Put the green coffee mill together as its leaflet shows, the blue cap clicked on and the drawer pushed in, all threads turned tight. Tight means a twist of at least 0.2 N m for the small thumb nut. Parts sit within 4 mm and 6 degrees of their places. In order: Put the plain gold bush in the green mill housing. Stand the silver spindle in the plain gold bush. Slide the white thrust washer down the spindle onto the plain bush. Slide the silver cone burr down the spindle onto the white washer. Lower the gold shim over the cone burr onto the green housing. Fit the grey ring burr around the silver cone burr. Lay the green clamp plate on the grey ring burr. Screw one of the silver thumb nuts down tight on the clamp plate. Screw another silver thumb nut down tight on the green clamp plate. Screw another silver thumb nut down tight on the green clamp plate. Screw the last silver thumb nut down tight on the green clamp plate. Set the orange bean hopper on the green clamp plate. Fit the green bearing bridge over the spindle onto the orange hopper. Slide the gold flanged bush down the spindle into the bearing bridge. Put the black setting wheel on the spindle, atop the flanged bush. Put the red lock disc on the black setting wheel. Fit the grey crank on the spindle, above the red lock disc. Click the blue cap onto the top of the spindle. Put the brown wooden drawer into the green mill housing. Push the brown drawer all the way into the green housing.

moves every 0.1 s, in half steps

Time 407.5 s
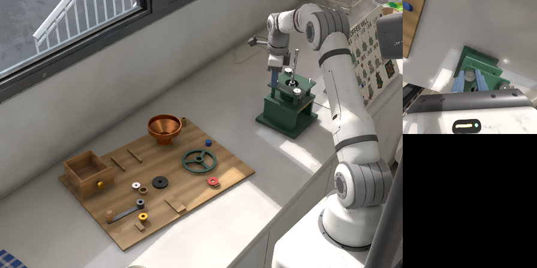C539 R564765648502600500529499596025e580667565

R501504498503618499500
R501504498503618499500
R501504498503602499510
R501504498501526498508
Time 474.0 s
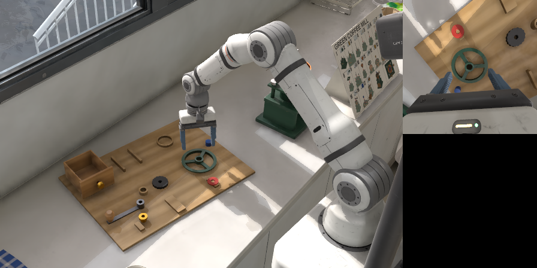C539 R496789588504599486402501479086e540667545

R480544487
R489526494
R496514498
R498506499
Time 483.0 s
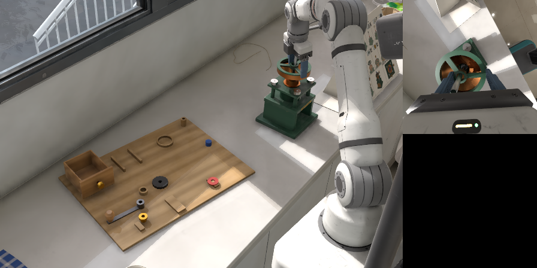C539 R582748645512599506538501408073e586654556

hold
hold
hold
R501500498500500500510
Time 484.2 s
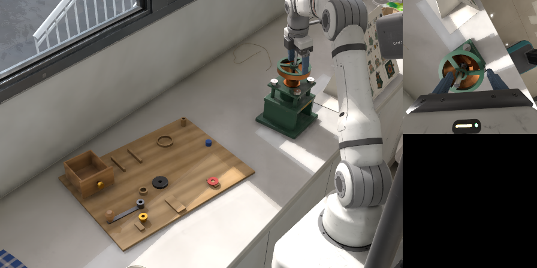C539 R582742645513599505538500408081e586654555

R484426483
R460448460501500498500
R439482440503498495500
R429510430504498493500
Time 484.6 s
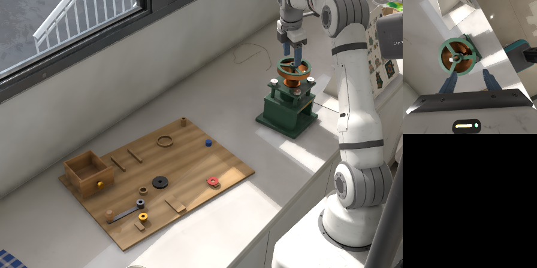C539 R572734636515599507539500408057e584647547

R425528424501498494500
R423532423501498494500
R423532423503498495500
R425530424503498495500
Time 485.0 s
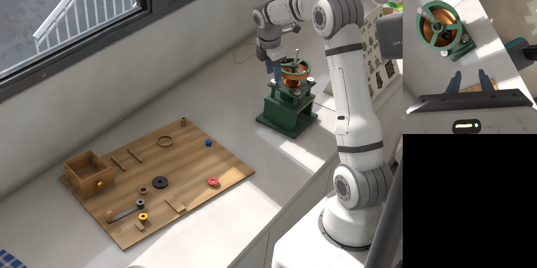C539 R556740620520598509540500408042e576642538

R425532424501500494500
R424532425501498494500
R422532425503498495500
R422530425503498495500
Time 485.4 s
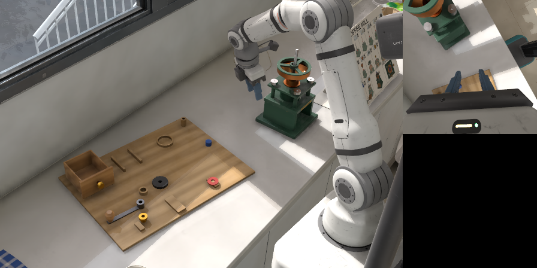C539 R540747604524596511541500409042e569640532

R423530423
R424532425502498496500
R425532424503498495500
R422532424503498495500
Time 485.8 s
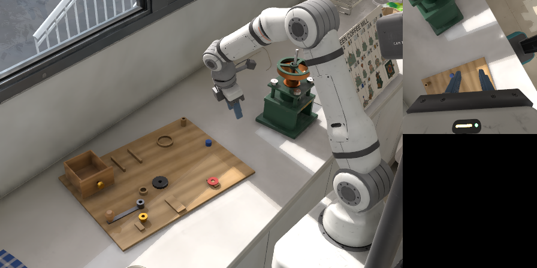C539 R524754588528595514542501409042e560641526

R422532425501500494500
R424532425501500494500
R425532424503498495500
R425530424503498495500
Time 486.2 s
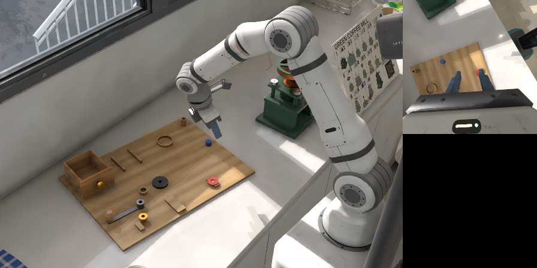C539 R508761572532593516543500410042e548645522

R423530423502498496500
R422532425502498496500
R424532425501498494500
R424532425503498495500
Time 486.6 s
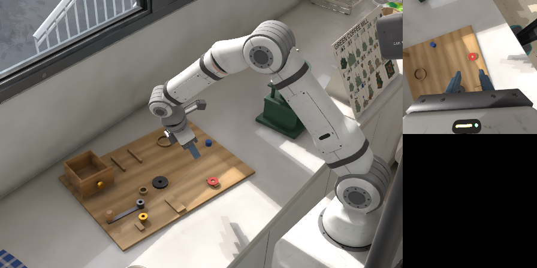C539 R492767556536592518544500410042e536651516

R422532425503498495500
R423532423503498495500
R422532425503500495500
R424532425502498496500
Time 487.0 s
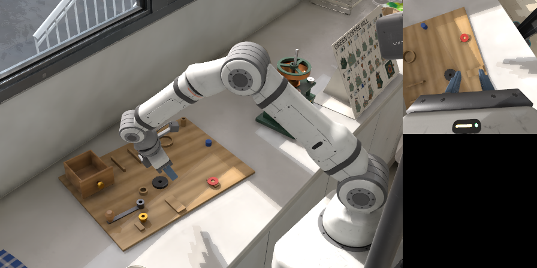C539 R475774540539590520545500411042e523660508

R428540427502498496500
R431550429503498495500
R443560442
R455566458
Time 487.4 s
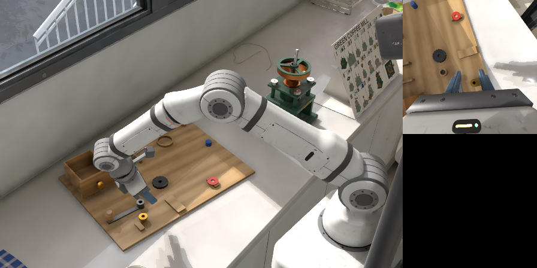C539 R462785526542588522546500411042e511674501

R473556474
R485540485
R493522492
R497512496
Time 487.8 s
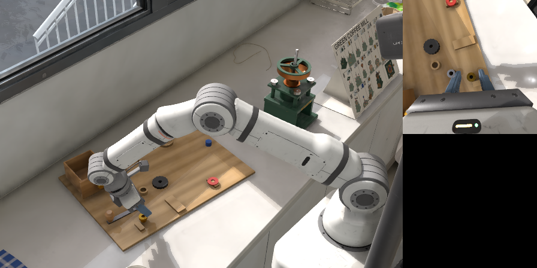C539 R459793523542588522546500411042e506682499

R498506499
hold
hold
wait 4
R501506498
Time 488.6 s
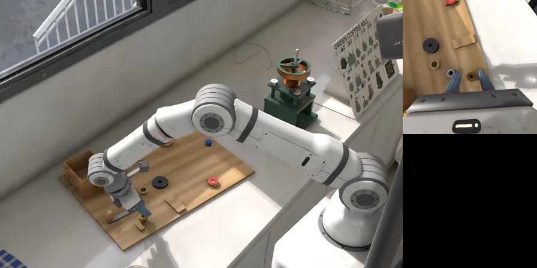C539 R459793523541588522546500411042e506683499

R499514497
R499524497
R499526497
R501522498
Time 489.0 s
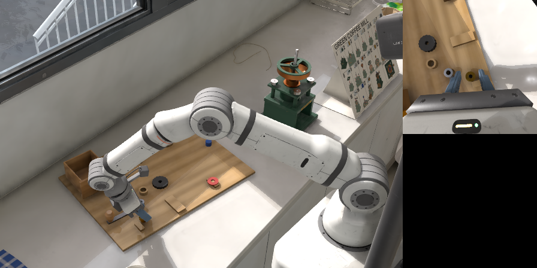C539 R459798523542588522546500411042e505686499

R501514498
R502510501
hold
hold
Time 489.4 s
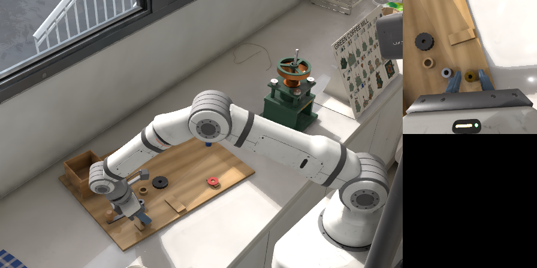C539 R459800523542588522546500411042e504687499

R500500500500500500460
R500500500500500500460
R500500500500500500460
hold
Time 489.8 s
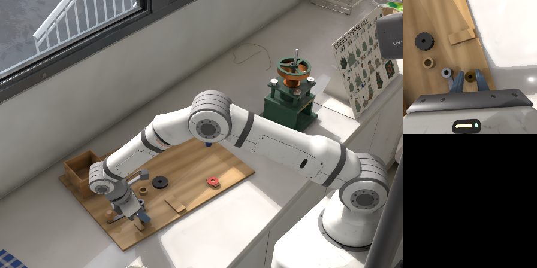C539 R459800523542588522546500411026e504687499

hold
hold
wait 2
R501486498
R502470501
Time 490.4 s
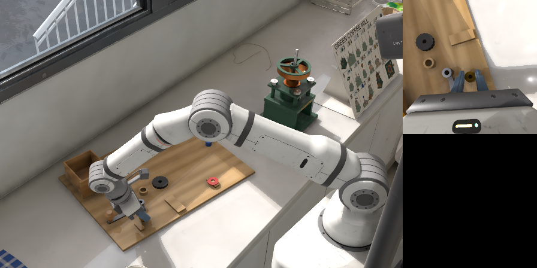C539 R459798523541588522546500411025e505687499

R509446509
R519430519
R538428543
R557438562
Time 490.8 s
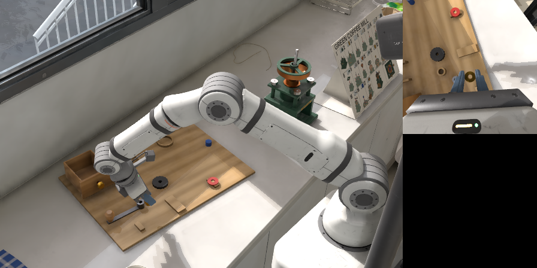C539 R465785529541588522546500411025e510676501

R569446575
R569450578
R570450576
R572450577
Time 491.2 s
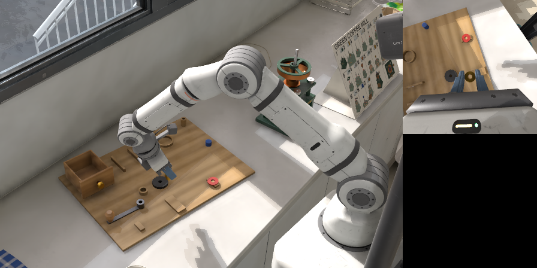C539 R479775545541588522546500411025e521663509

R569450578
R569450578
R569452578
R570452576
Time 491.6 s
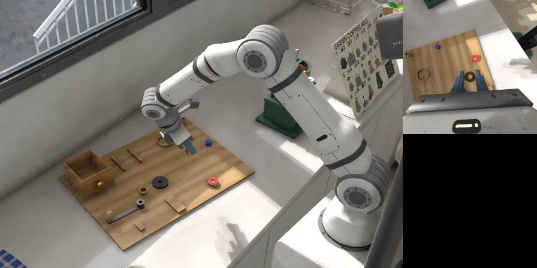C539 R494765562541588522546500411025e532654516

R570450576
R570450576
R569450578
R569450578
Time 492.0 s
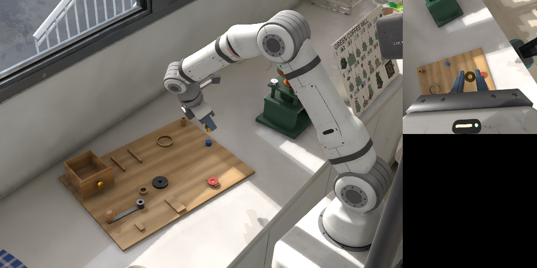C539 R509754578541589522546500411025e544647521

R569450578499500497500
R570452576
R569452575
R569450575
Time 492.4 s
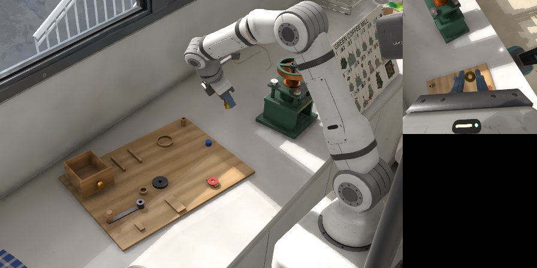C539 R523744594542588521546499411025e554643526

R569450578
R569450578
R569450578
R570450576
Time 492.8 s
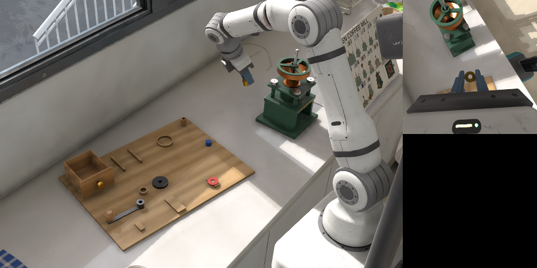C539 R538734611542588521546499411025e562641530

R570452576
R569452578
R569454578
R572458577
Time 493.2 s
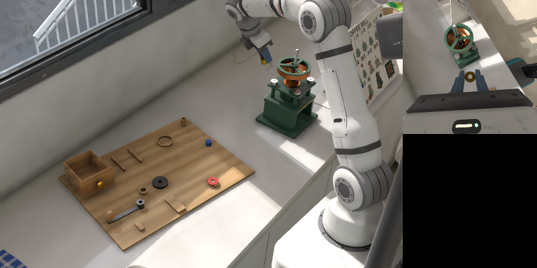C539 R553724627542588521546500411025e569642535

R576472579
R578486578
R573500571
R565508557
